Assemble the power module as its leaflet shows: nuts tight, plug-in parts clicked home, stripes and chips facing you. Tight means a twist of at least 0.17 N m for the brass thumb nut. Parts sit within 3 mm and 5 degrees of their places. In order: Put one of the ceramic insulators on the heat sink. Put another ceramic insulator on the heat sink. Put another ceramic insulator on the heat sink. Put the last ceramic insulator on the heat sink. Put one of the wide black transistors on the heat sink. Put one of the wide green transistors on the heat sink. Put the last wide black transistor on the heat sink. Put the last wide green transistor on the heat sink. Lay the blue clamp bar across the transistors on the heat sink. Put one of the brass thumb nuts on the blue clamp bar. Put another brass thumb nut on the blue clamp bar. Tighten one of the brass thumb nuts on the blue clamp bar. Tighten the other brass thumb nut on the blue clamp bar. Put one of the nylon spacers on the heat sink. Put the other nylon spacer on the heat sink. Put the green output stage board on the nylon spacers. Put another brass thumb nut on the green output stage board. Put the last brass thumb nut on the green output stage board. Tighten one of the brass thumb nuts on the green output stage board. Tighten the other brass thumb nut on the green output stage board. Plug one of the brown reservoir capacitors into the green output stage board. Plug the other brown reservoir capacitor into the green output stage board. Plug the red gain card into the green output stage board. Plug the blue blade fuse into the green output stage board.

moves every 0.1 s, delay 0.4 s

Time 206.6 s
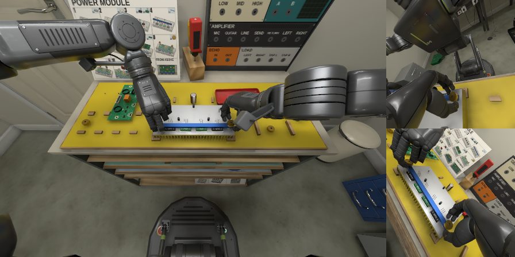C558 R531583310500600500456500590029t515525624i524569625m506569625r490540566l479539559e619522271 L472583310500600500455500589029t515475624i524431625m506432625r490460566l479461559e403524290 E500545

L500499499500458500500
L500499499500466499500
L500499499500482499500
L500499499
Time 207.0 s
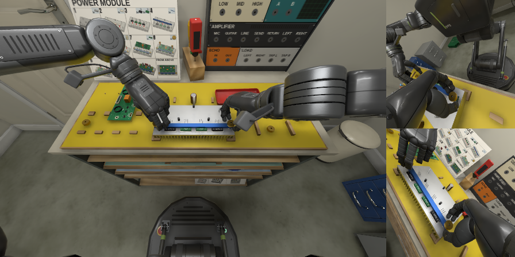C558 R531583310500600501456500590029t515525624i524569625m506569625r490540566l479539559e619522271 L472583310500600500422500562029t515475624i524431625m506432625r490460566l479461559e394524283 E500545

hold
hold
Lt500495500i500505500m500505500
L501499498
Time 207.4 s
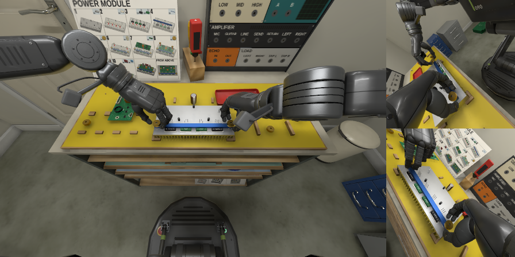C558 R531583310500600500456500590029t515525624i524569625m506569625r490540566l479539559e619522271 L472584311500600500402500520029t515475624i524431625m506432625r490460566l479461559e387522275 E500545

L501499499t500495500i500505500m500505500
Lt499500500i500505500m500505500
L500499499500501500500i500505500m500505500
L500499499500502500500i500506500m500499500
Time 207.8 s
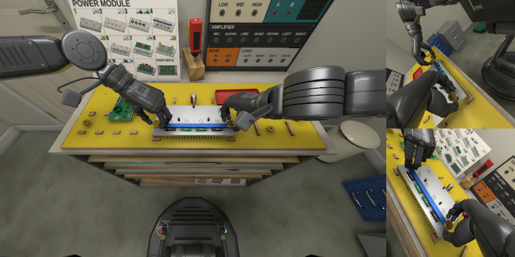C558 R531583310500600500456500590029t515525624i524569625m506569625r490540566l479539559e619522271 L472584310500600500402500521024t515473624i524433626m506434625r490460566l479461559e387522275 E500545

L500499499500502500500t500498499i500501499m500501499e503496501
L500499499500503500500t501486496i499505498m500506497r500500499l500499499e502497501
L500499499501507500500t502478493i498509496m500511496r500500497l501500497
L500499499500512500500t502478493i498510497l501499497
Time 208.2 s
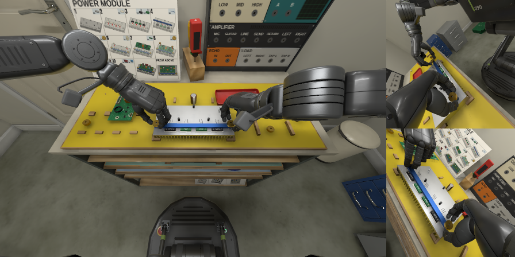C558 R531583310500600501456500590029t515525624i524569625m506569625r490540566l479539559e619522271 L472584310500600500402500522019t515473625i524439626m506438626r490460566l479461559e387522275 E500545

L500498499500515500500r500500497
L500499499500515500500t500477492i498512496m499511495r500500497l501500498
L500499499500515500500t499474491i498514495m499512495l500500498
L500499499500515500500t498472489i497515494m499513494r500500497l500500498e509500509
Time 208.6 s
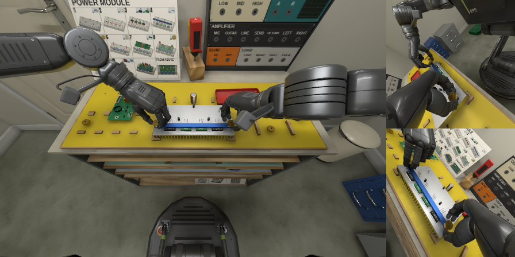C558 R531583310500600501456500590029t515525624i524569625m506569625r490540566l479539559e619522271 L472583310500600500404500529016t517470624i524440625m506439625r490460564l479461557e388521275 E500545

L500499499500515500500t497472489l500500498
L500498499500515500500t496473489r500499497l500499498
L500499499500516500500t495473489l500499498
L500499499500515501500
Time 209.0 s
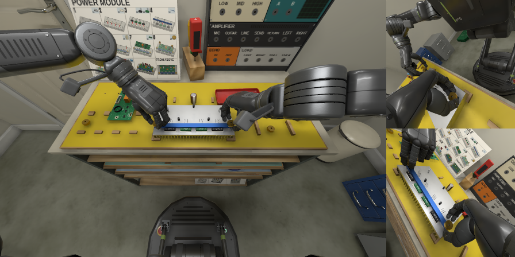C558 R531583310500600501456500590029t515525624i524569625m506569625r490540566l479539559e619522271 L472583310501600500413500549014t520469624i524440625m505439625r490460561l479460555e391523279 E500545

L500499499500515501500t494473489i498515494r500499498l500499499
L500498498500515500500e512499509
L499499498500515500500
L499499498500516500500t492473489m501510495r499498499
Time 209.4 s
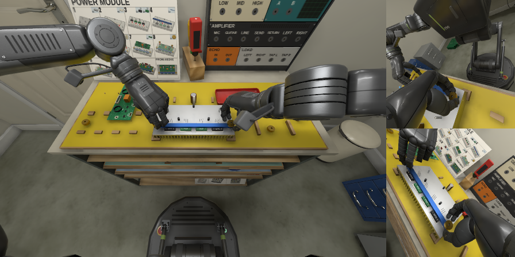C558 R531583310500600500456500590029t515525624i524569625m506569625r490540566l479539559e619522271 L472583310501600500426501567014t520469624i523439625m505441625r490459558l479459552e394524283 E500545

L499499498500516500500
L499498498500514500500
L499498498500509500500
Lt491473488
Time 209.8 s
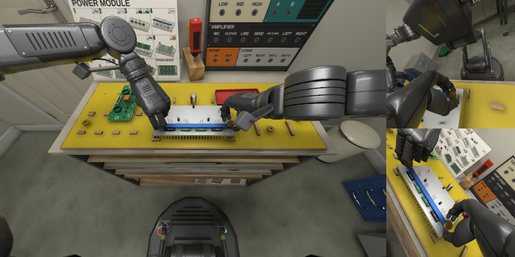C558 R531583310500600501456500590029t515525624i524569625m506569625r490540566l479539559e619522271 L472584310500600500442500581013t520469624i524439625m505442624r490458556l478459551e399525287 E500545

hold
L498499498500501501500
Lt490473488m501509495
Lt495480493i498512496m500507497
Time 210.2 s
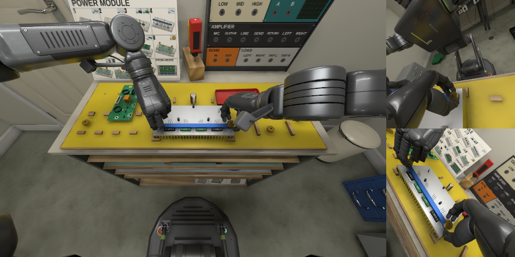C558 R531583310500600500456500590029t515525624i524569625m506569625r490540566l479539559e619522271 L472583310501600500455501589014t520469624i524439625m505442624r490457556l478459551e402526290 E500545

Lt497493498i499504499m500503499
Lt501500500i500499500m499500500
L499498498t501501500i500499500m500499500
Lt500501500i500498500m500498500
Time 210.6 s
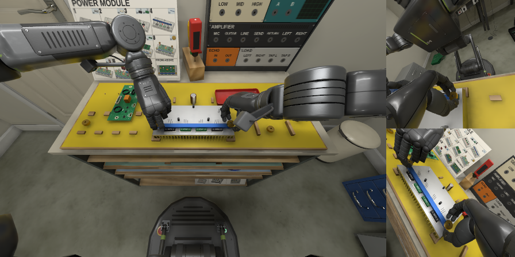C558 R531583310500600501456500590029t515525624i524569625m506569625r490540566l479539559e619522271 L472584310500600500456500590014t518469624i524439625m505441625r490457556l478459551e403526290 E500545

Lt500502500i500498500m501497500
Lt499505500i500495500m501493500r500501501l500501501
Lt497505500i500495500m501492500r500501502l500501504
Lt497502500m501493500r500502506l500501503
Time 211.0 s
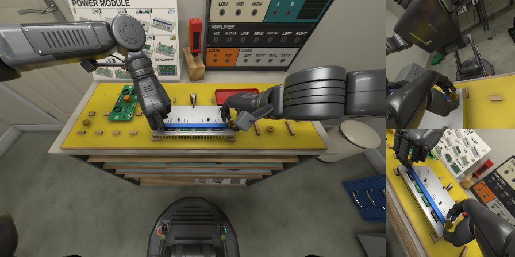C558 R531583310500600500456500590029t515525624i524569625m506569625r490540566l479539559e619522271 L472583310500600500456500590018t519472624i524437626m504440625r490457556l478459551e403526290 E500545

Lm501497500r500501504l501501506
Lt498499500r500501507l501501504
Lm500501500r500501505l501501504
Lr500501503
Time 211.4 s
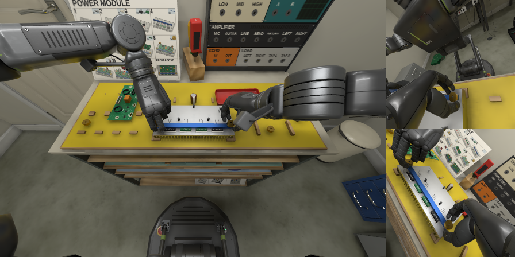C558 R531583310500600501456500590029t515525624i524569625m506569625r490540566l479539559e619522271 L472583310500600500456500590029t517476624i524432626m505432625r490458558l478460553e403526290 E500545

Lr500500502
Lr500500501
hold
hold
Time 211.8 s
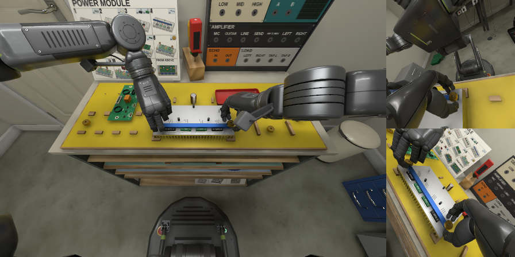C558 R531583310500600500456500590029t515525624i524569625m506569625r490540566l479539559e619522271 L472583310500600500456500590029t515475624i524431626m506431625r490460565l479461559e403526290 E500545

L499499499501483500500e487496490
L499499499501467500500
L498499499500459499500e471495476
L499499499500459499500
L500498499500458500500
L500500498500461500500e479493475
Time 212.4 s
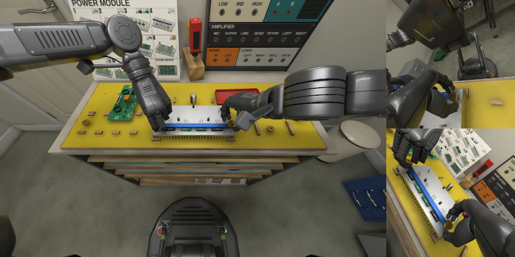C558 R531583310500600500456500590029t515525624i524569625m506569625r490540566l479539559e619522271 L472583310500600500442499582029t515475624i524431626m506431625r490460566l479461559e401525289 E500545

L500499499500475499500
hold
R500498499500500500500
R500499499
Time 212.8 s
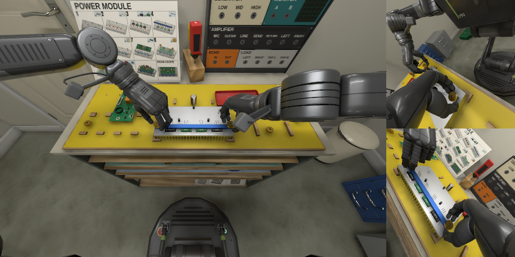C557 R531584311500600500456500590029t515525624i524569625m506569625r490540566l479539559e619523272 L472585311499600500406500535029t515475624i524431626m506431625r490460566l479461559e390524280 E500545

hold
Lt500497500i500504500m500502500
Lt500495500i500506500m500504500
Lt500495500i500506500m500504500
Lt500495500i500507500m500504500
Lt500496500i500507500m500504500
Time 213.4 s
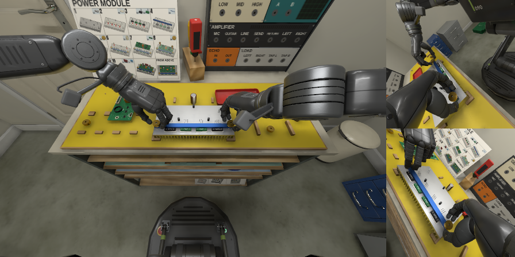C558 R531583310500600500456500590029t515525624i524569625m506569625r490540566l479539559e619522271 L472583310500600500402500521029t515475624i524431626m506431625r490460566l479461559e387521274 E500545

Lt500499500i500503500m501500500
Lt501490497i499505498m500504498r500500499l500500499
L500499499t502479493i498509496m500508496r500500497l500500497
Lt503473489i497513494m499512494l501500497
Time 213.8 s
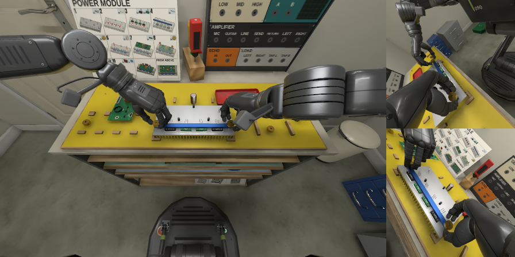C558 R531583310500600500456500590029t515525624i524569625m506569625r490540566l479539559e619522271 L472583310500600500402500521020t515471625i524437626m506435625r490460566l479461559e387521274 E500545

Lm499512495r500500497
Lt503474490i497514495m499513495r500500497l501499498
L501498499501501500500l501499498
Lr500500497l500500498
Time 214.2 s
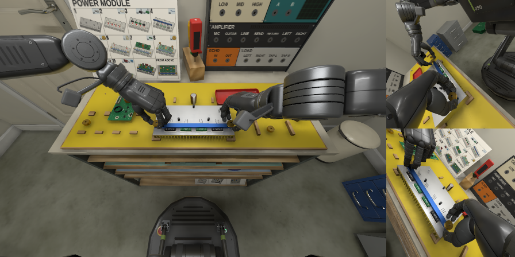C558 R531583310500600500456500590029t515525624i524569625m506569625r490540566l479539559e619522271 L472584310500600500402500521016t515469624i524440626m506437625r490460564l478461557e387521274 E500545

L501498500500502500500r500499497l500500498
L501498500500503500500
L501499500500507500500r500499497l500499498
L500499499500512500500
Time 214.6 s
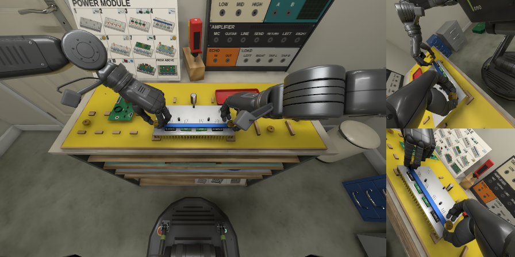C558 R531583310500600500456500590029t515525624i524569625m506569625r490540566l479539559e619522271 L472584310500600500402500522015t515469624i523440625m506437625r490460561l479460555e387521274 E500545

L500498499500515500500e508501509
Re500497499 L500498499500515500500t500473490r500499499l500499499
L500499499500515500500
L500499499500515500500m500510496r499499499l500499499
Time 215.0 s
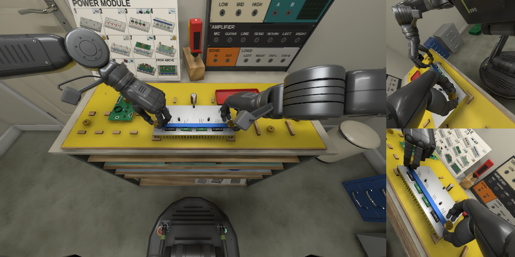C558 R531583310500600500456500590029t515525624i524569625m506569625r490540566l479539559e619522271 L472584310500600500404500529015t516469624i523440626m506438625r490459558l479460552e388522276 E500545

L500499499500515500500
L500499499500515500500t496474489i498515494r500499499
L500499499500515500500
L500499499500516501500t492475489i498516494m500508496r500499500
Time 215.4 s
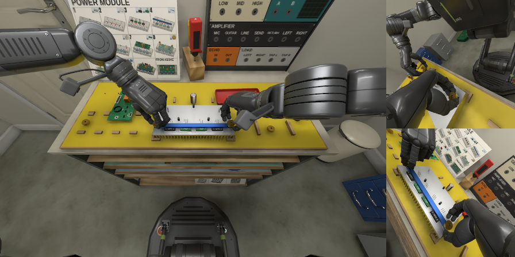C558 R531583310500600500456500590029t515525624i524569625m506569625r490540566l479539559e619521271 L472583310501600500413500549014t519468624i523439626m505439624r490458556l478459551e391523279 E500545

L500499498500516501500e513498510
L500498499501515500500
L501498500501515500500t490476490i498513495m501510496
L501498500500516500500
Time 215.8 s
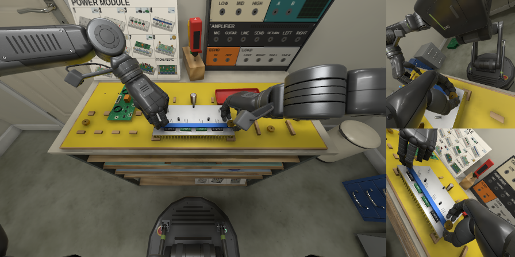C558 R531583310500600500456500590029t515525624i524569625m506569625r490540566l479539559e619521271 L472583310501600500425501567013t522467624i523439626m505440624r490457556l478458551e394524283 E500545

L501498499500516500500t488477490
L501498499500515500500
Lt486477490
L501498499501504500500
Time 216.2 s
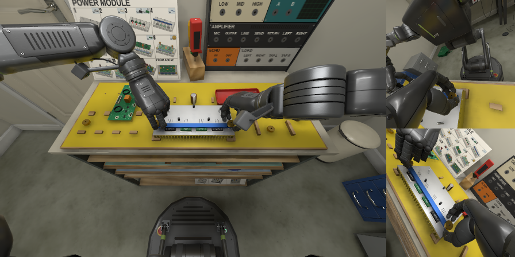C558 R531583310500600500456500590029t515525624i524569625m506569625r490540566l479539559e619521271 L471583310500600500442500581012t522466624i524441625m505439624r490457556l478458551e399525287 E500545

Lt486477490i498509497m500512495
L504498501
Lt495484494i499504498m500510496
Lt497494498i500501499m500504498
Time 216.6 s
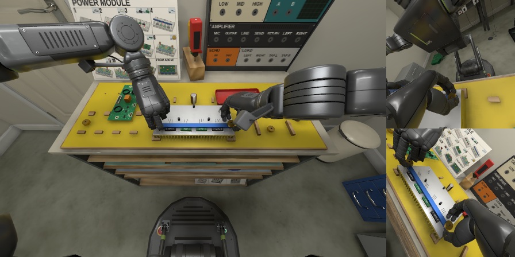C558 R531583310500600500456500590029t515525624i524569625m506569625r490540566l479539559e619521271 L471583310500600500455500590011t521466624i524444624m506438625r490457556l478458551e403526290 E500545

Lt500501500i500499500m500499500
Lt499501500i500499500
Lt498502500i500499500m500498500
Lt497502500i500499500m500498500
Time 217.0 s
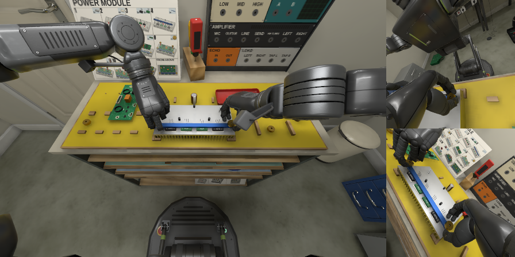C558 R531583310500600500456500590029t515525624i524569625m506569625r490540566l479539559e619521271 L471583310500600500456500590010t520466624i524444624m506437625r490457556l478458551e403526290 E500545

Lt496505500i500493500m500495500r500501501l500501501
Lt494506500i500491500m500496500r500501502
Lt494506500i499490500r500502506l501502505
Lt496502500i499495500r500501504l501501504
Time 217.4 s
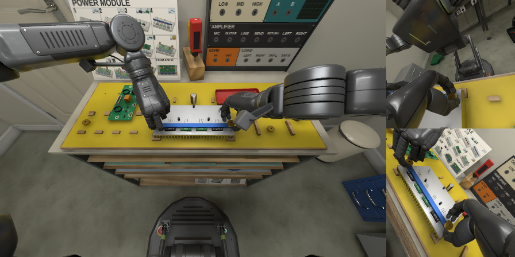C558 R531583310500600500456500590029t515525624i524569625m506569625r490540566l479539559e619521271 L471583310500600500457500590015t522469624i524441625m506436625r490457556l478458551e403526290 E500545

Lt499500500i499499500l501501506
Lr500502503
Lr500502503l500501504
Lr500501503l500500502
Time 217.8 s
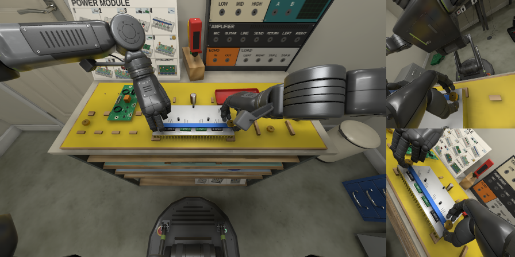C558 R531583310500600500456500590029t515525624i524569625m506569625r490540566l479539559e619521271 L472583310500600501456500590029t516475624i524432625m506431625r490459558l478460553e403526290 E500545

hold
Lr500499501
Lr500499501
Lr500499501
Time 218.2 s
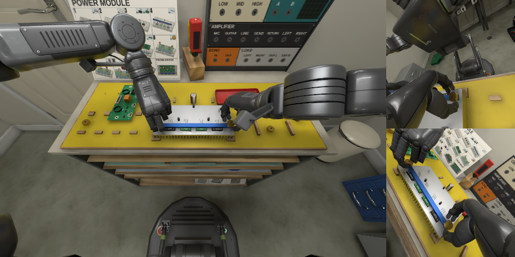C558 R531583310500600500456500590029t515525624i524569625m506569625r490540566l479539559e619521271 L472583310500600501456500590029t515475624i523431625m506431625r490461564l478461559e403526290 E500545

Lr500500501
R500498499 L500497499e502496500
R500493499 L500493499
R502486500 L499487500500499500500
R513479504500499500500 L494478504500495500500
R526477510 L487472511500490500500
R540482515500498500500 L477475522499481500500e488493488
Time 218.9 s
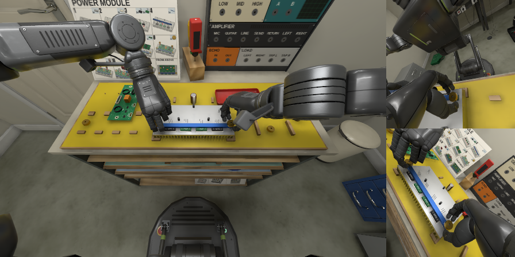C558 R531583310500600500456500590029t515525624i524569625m506569625r490540566l479539559e619521271 L472583310500600500456500590029t515475624i523431625m506431625r490460566l478461560e403525290 E500545

R548490519500498500500 L469483531499474500500e484496486
R552496521500498500500 L464492536499470501500e484501488
R553499521500498500500 L463497537499469501500e486505491
R552502521500497500500 L463499536499468501500e486510493
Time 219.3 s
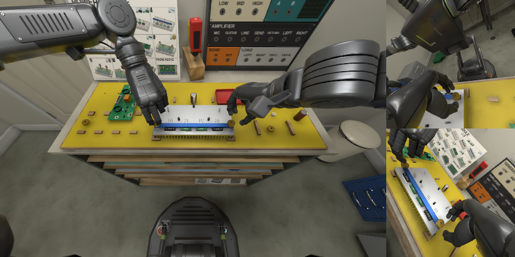C558 R537576312500600500456500590029t515525624i524569625m506569625r490540566l479539559e623521265 L469575312500600500450500587029t515475624i523431625m506431625r490460566l478461560e401522288 E500545

R551508520 L462501536499468501500e486513494
R543519517501498499500 L463504536499469501500e490509495
R535530513 L464510535500471501500
R520531507500499499500 L471521528500476501500
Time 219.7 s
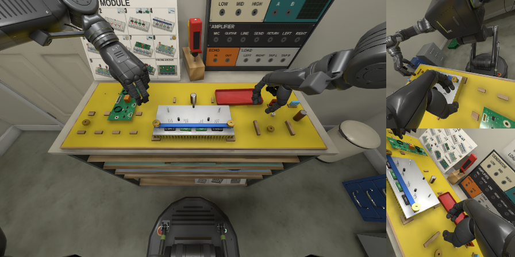C558 R555573320500600500453500588029t515525624i524569625m506569625r490540566l479539559e632531251 L457571325500600499423501564029t515475624i523431625m506431625r490460566l478461560e394522283 E500545

R507525502 L479531520500482501500
R500514499 L488531510500490501500
L496523503
L500512500
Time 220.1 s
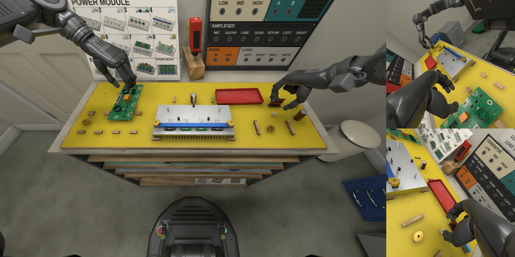C558 R577581328500600500450500587029t515525624i524569625m506569625r490540566l479539559e636538245 L440573342500600496402501518029t515475624i523431625m506431625r490460566l478461560e390526280 E500545

hold
hold
hold
hold
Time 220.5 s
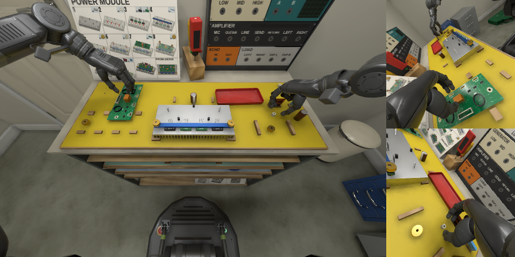C558 R579588329500600500450500587029t515525624i524569625m506569625r490540566l479539559e636540244 L434585348500600495400500500029t515475624i523431625m506431625r490460566l478461560e388532280 E500545

hold
R499498500
hold
R499499500
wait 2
R500505499t500502500i500498500m500498500
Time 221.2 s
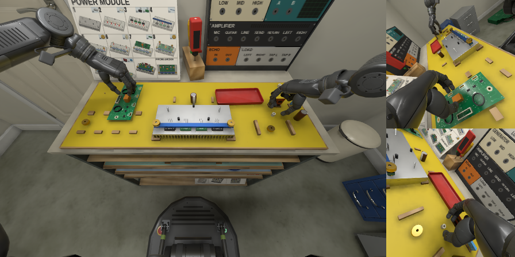C558 R578588329500600500450500587029t515525624i524569625m506569625r490540566l479539559e636540244 L434586348500600496400500501029t515475624i523431625m506431625r490460566l478461560e388533280 E500545

R500510499t501503500m500499500
R500513499t501512498i499494499m500495499r500500498l500500498
R500512499t500502500i500499500m500499500r500499500l500500501
R500509499t501510498i499495499m500495499r500500498l500500499
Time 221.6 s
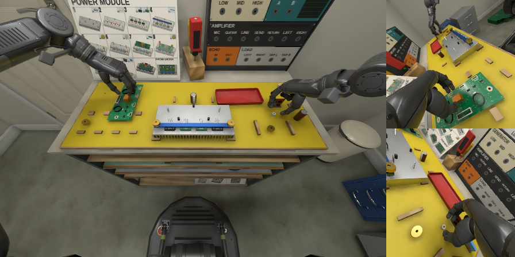C558 R578588329500600500450500587029t515525624i524569625m506569625r490540566l479539559e636540245 L434586348500600496400500501029t515475624i523431625m506431625r490460566l478461560e388533280 E500545

R500505499t500495501i501502501m500501501r500500501l500500501
R499502499
hold
Ri500501500
